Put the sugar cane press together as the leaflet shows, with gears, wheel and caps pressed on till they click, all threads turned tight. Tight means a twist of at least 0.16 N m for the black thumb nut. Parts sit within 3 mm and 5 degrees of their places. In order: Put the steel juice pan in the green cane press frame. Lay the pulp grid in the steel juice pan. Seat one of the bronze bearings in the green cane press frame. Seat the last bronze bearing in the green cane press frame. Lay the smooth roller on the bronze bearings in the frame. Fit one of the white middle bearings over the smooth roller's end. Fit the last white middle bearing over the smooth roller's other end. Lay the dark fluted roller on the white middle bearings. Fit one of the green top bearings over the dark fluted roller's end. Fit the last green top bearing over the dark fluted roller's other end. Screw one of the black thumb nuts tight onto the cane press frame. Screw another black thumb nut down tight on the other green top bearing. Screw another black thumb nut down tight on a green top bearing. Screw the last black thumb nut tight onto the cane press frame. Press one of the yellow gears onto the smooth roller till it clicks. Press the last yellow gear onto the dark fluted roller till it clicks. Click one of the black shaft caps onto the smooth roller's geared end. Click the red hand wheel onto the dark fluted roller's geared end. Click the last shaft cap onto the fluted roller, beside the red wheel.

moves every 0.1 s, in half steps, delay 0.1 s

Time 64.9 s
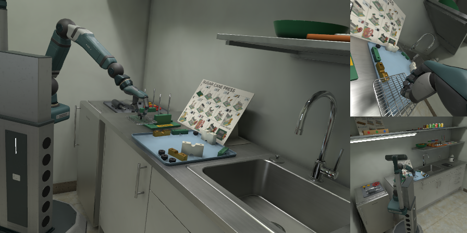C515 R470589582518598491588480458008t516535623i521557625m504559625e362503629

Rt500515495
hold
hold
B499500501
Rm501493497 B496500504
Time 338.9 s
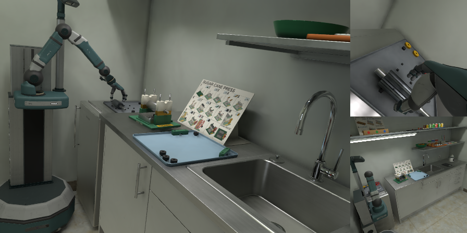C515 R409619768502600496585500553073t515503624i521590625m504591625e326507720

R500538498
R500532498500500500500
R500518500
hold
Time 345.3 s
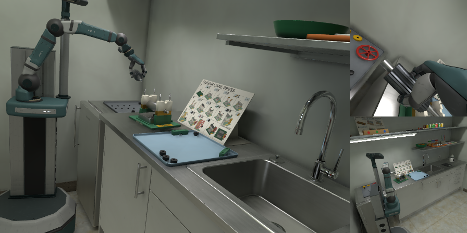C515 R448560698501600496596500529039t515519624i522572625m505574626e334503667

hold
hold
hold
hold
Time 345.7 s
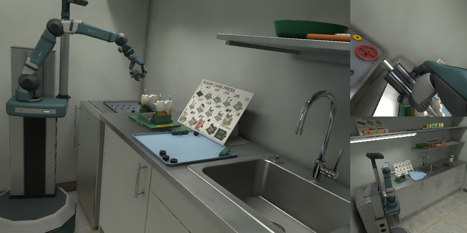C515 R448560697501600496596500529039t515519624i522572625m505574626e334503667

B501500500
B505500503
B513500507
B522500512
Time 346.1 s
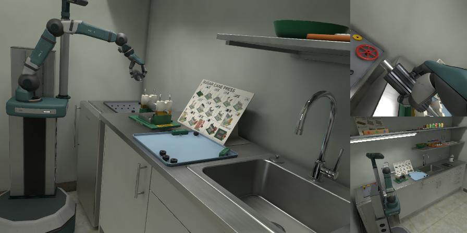C515 R448560697501600496596500529039t515519624i522572625m505574626e334503666

R499492496 B532500516
B540501521
R498492499 B548501526
B555501528
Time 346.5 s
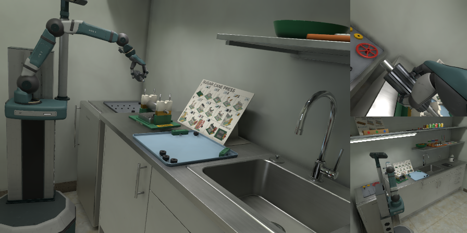C515 R451560692501600496594500534039t515519624i522573625m505574626e338503656

B561502531
R500492498 B565502535
B568502535
R498492500 B570502536
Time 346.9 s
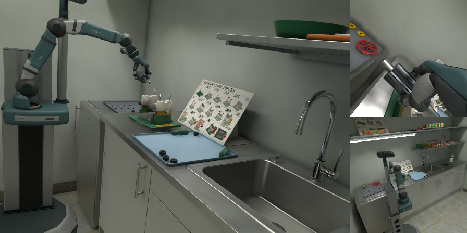C515 R457560681502600496590500543039t515519624i522573625m505574626e348503636

B571502537
B570502537
Rt503528493m500489496 B568502536
B564502534
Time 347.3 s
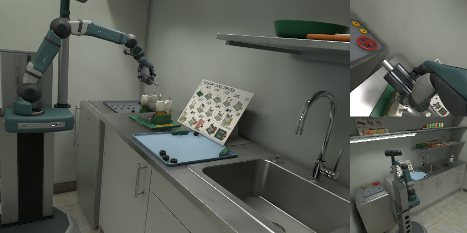C515 R464560670502600497585500553039t515519624i522572625m505574626e361503613

B560502532
B554502528
B547501524
B539501519
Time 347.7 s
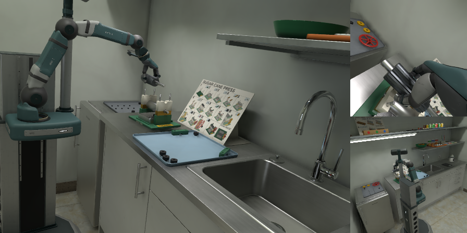C515 R472560662502600497580500561039t516519624i522572625m505574625e375503595

B530501516
R498492500 B521501511
B512500505
hold
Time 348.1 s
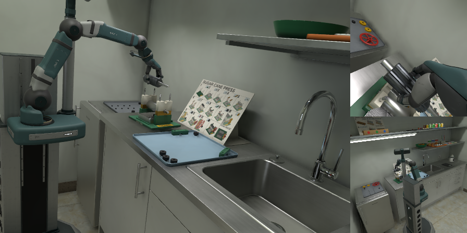C515 R476561658503600497577500564039t516519624i522572625m505574625e383503586

hold
hold
hold
hold
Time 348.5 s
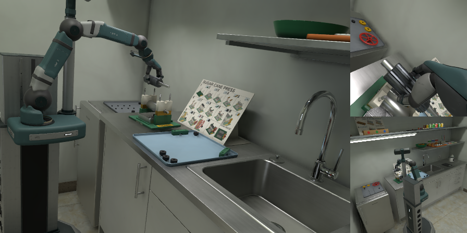C515 R476560658503600497577500564039t516519624i522572625m505574625e383503585

R510498483498500498500
R523506468496500498500
R532518457494502497500
R530526455494502495500
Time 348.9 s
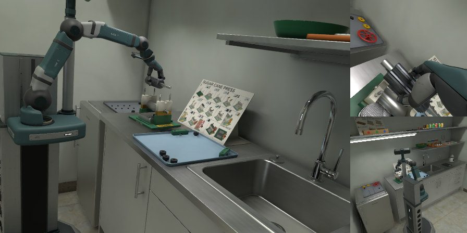C515 R479562653504600495577500564039t517519624i522572625m505574625e384503585

R519532468
R510534481498500498500
R505530488
R503520492
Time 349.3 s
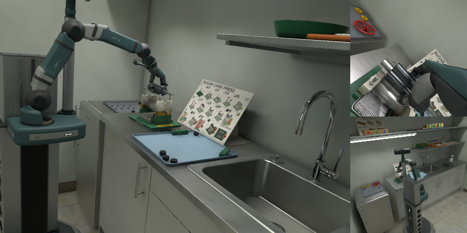C515 R483571648505600493578501563039t517519624i522572625m505574625e386504584

R498506496t501528493
hold
hold
hold
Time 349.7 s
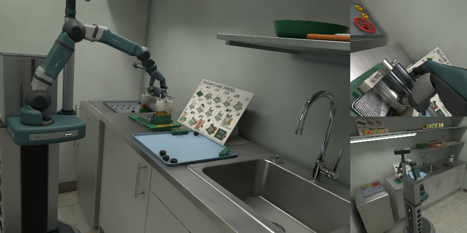C515 R483574647506600492578500563039t516518624i522572625m505574625e387504584

R500490498500500500500
hold
R498492498
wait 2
R498496500
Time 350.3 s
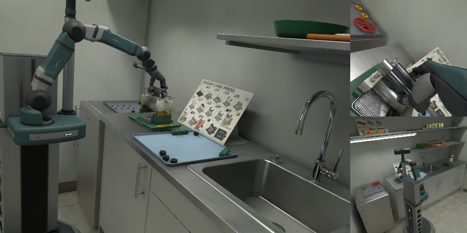C515 R484574647505600492578501563039t516518624i522572625m505574625e387504584

R500502498498498500500
R500504498
R500504498
R498502498500500498500
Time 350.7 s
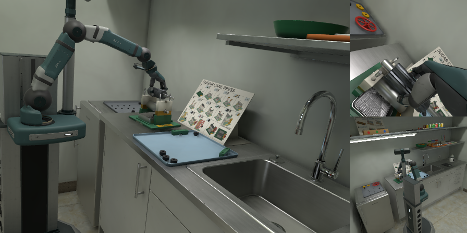C515 R484576647505599491577501564039t516518624i522572625m505574625e387505584

R498502498t500528493
R498502500
R498504500
R498504500
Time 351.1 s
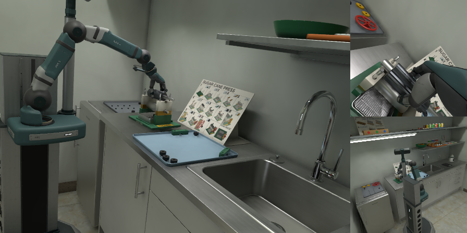C515 R484578647506599492577501564039t515518624i522572625m505574625e388505585

R498502498
R498502498
R498502498
R498504498
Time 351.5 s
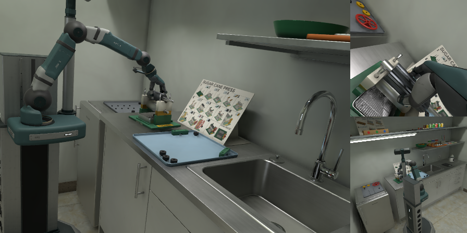C515 R484581647506599492577501564039t515518624i522572625m505574625e388505585

R498504498
hold
R498496500
hold
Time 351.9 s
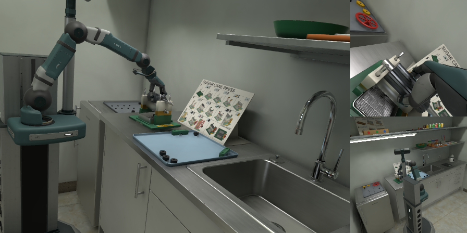C515 R484583647506599492577501564039t516519624i521572625m505574625e388505585

hold
R498500498t500519496i499488497m500493498
Rt500505500i500497500m500498500
Rt500498500i500502500m500502500
Rt500496500i500503500m500503500
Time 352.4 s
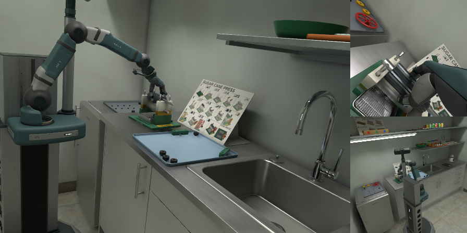C515 R484583647506599492577500564041t516518625i521573626m505574626e389505585

Rt500494500i500506500m500506500
R498500500t499489499i500513499m500512499
Rt499492500i500511500m499509500
Rt500496500i500506500m499505500
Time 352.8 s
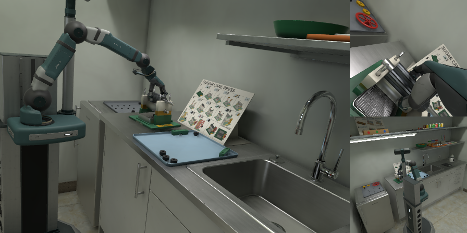C515 R484583647506599492577500564059t515510624i521583625m505584625e389505585

hold
Rt500501500i500499500
R498494500
R498474502
R496456504500498500500
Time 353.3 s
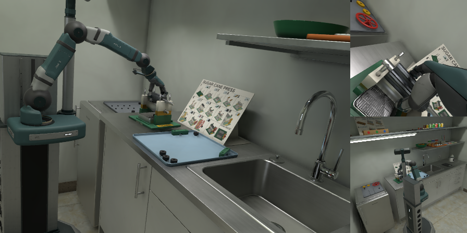C515 R484582647506599492577501564063t515508624i521586625m504586626e388505585

R496450504
R498452504
R498462504
R498474502
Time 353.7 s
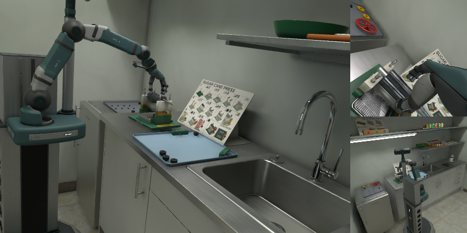C515 R483572648506599492576501565063t515508624i521586625m504586626e386504584

R498486502
R500496500
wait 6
R500500502
hold
hold
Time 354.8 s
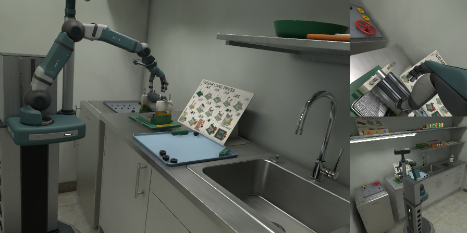C515 R483569648506599492576501565063t515508624i521586625m504586626e386504584

R520488484498502498500t500498500i500502500m500502500
R539476465496504498500t500486500i500514500m500514500
R555472449496506496500t500480499i500520499m500520500
R564476440494506495500
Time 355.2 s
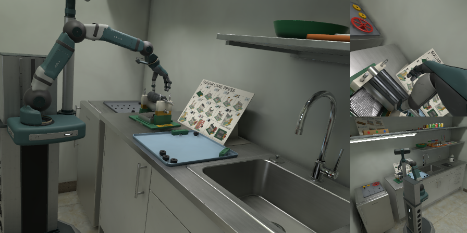C515 R488566644507599490577501563079t515500625i522594626m504594626e388505584

R568490432494506495500
R569510428495508493500
R561534429495506493500
R552554433494506495500
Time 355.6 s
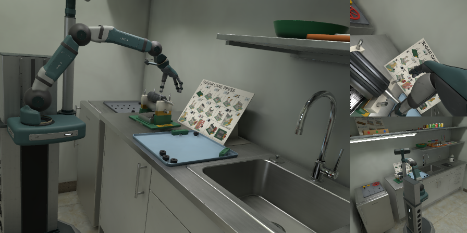C515 R503566630510599486581500559096t515488623i522606624m504606626e394507582

R546570440496506496500
R539578447496504496500
R532580453496504498500
R528576454496504498500
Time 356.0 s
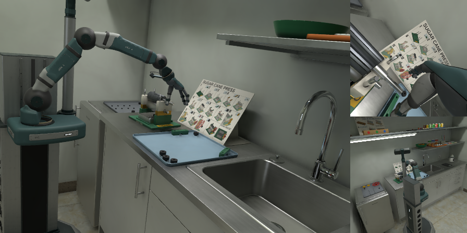C515 R512581618512598483583500556096t515488623i522606624m504606626e401511580

R526566460
R521554466498502498500
R515542473498502498500
R510530481
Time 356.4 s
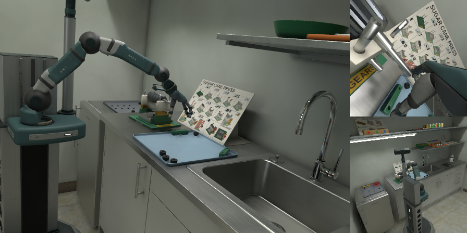C515 R517595610513597480584500554096t515488623i522606624m504606626e407514579

R505514488
hold
R500500498500500500500
R500500500
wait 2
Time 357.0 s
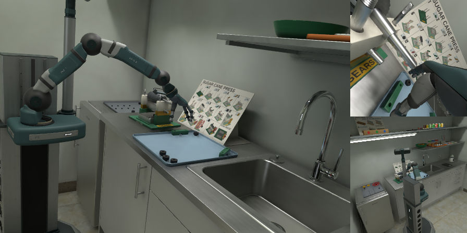C515 R518598608513597480584500554096t515488623i522606624m504606626e409516579

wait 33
R500524496
R503546490
R505552488500502500500
R505546490
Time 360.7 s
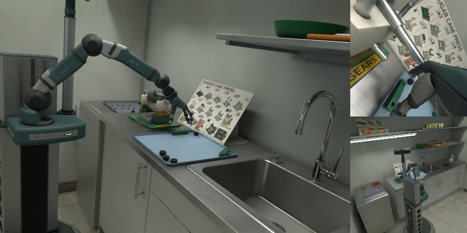C515 R518603608513597479584500554096t515488623i522606624m504606626e410517579

R503540490
R503534492500502500500
R503520494
hold
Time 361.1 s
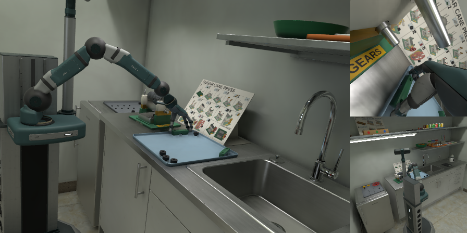C515 R519611606512597479585500552096t515488623i522606624m504606626e413520579

hold
hold
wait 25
Rt500502501i500498501m500499500
Rt500509501i500491501m500488499
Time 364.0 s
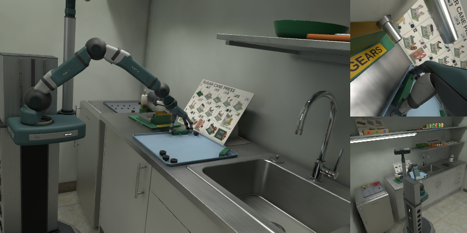C515 R519612605512597479585500552096t515488623i522606624m504606626e414520579

Ri500492501
Rt500508501i500497501m500501500
Rt501509503i500499501m500504500
Rt501510504i499497502m500502501
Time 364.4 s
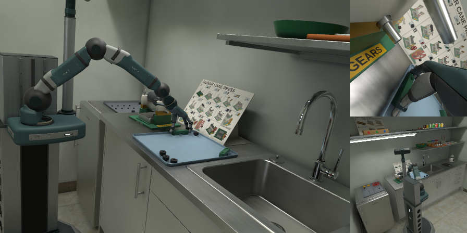C515 R519612605512597479585500552096t515491622i522602625m504601625e414520579

Rt501507502i499492501m500497500
Ri500491502
Rt500505501
R500498500t499507501i500493501m500498500
R498494500t499509502i500492502
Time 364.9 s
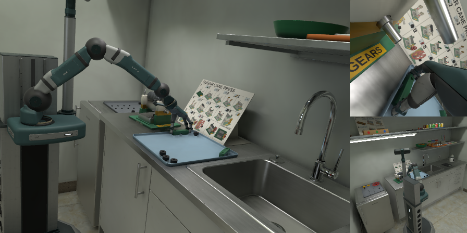C515 R519612606513597480585500552091t516495625i521600625m504600625e414520579

Rt499511501i500491501m500497500
R500494498t500513502i500491502m500496501
Rt500514502i500490502
hold
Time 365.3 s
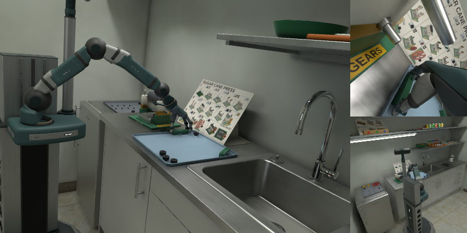C515 R519612606512597479585500552089t515495625i521599626m504599625e413520579

Rt500515502i499488502m500496500
R498488500t500516502i499487502m500495500
R498474500t500518502
R498452498
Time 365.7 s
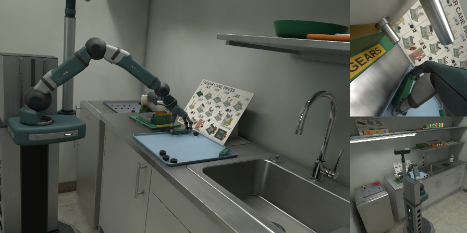C515 R519611605512597479585500552088t515495625i521599626m504599626e413520579

R497430494t500520502i500486502m500495500
R491412485500502500500t501521502i500485502m500494500
R484402476500504500500t501522502i500484502
R482400472500504500500t501524502m500493500
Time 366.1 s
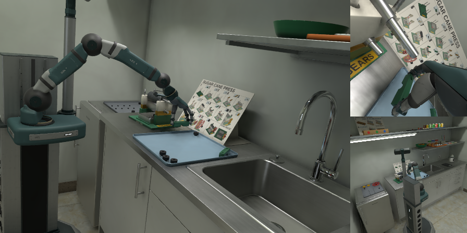C515 R518597604512597479586500552088t515496625i522598626m504599626e408515577

R482400472500504500500t501525502i499483502
R482402472500504500500
R482404472500504500500t501527501i499482501m500492500
R484412474500504500500t501528501i499481501
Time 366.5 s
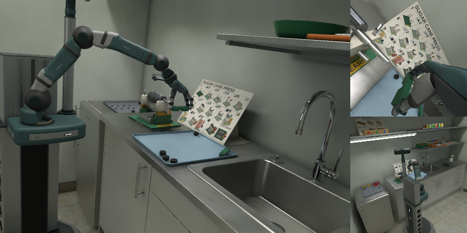C515 R515577598512597479587500549088t515496625i522598626m504598626e400509574

R486426479t501529501i499480501
R490442483500502502500
R493456487t501531501i499478502m500490500
R495472491500502500500
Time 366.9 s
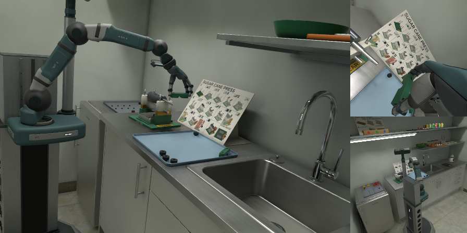C515 R512561594511597479588500547087t515497625i521598625m504599626e395506572

Rt501533501i499477502m500489500
hold
Rt501535500i499475501
Rt501536500m500488500
